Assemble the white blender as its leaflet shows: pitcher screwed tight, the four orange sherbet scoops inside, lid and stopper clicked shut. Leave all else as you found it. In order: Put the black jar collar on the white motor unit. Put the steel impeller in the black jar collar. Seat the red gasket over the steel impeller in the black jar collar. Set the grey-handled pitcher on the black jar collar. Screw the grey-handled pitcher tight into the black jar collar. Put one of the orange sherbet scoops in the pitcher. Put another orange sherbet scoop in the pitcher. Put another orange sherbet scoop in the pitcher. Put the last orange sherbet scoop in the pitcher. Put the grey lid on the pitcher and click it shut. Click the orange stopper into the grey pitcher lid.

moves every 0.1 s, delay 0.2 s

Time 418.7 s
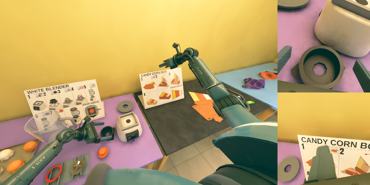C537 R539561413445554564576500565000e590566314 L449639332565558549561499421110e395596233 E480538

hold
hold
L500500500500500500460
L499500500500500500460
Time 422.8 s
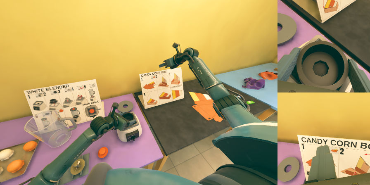C537 R539561413445554564576500565000e590566314 L485618342549558565580500440082e413601248 E480538

E509501
E533502
E566504
E595506
E609507
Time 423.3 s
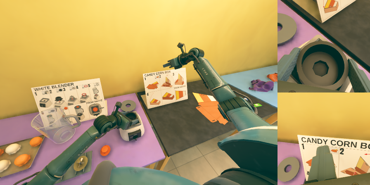C538 R559561407452554569583500556000e599566303 L497617343555558559573500432082e415601258 E487538

E603507
E577505
hold
hold
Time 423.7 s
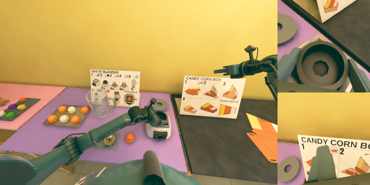C539 R628560367486554583599500517000e621565256 L545617334575558531538500408082e435600290 E511540

hold
hold
hold
hold
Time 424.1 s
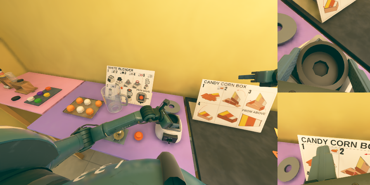C540 R637560358491554584599500510000e623565247 L552617331577559526532500405082e440600294 E515540

hold
R500500500500500500540 L500500500500500500512
R500500500500500500540
R500500500500500500540
R500500500500500500532
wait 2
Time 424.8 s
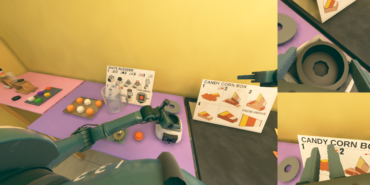C540 R637560358491554584599500510024e623565247 L552617331577558526532500405094e440600294 E515540

hold
hold
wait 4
L500495500
L500486500
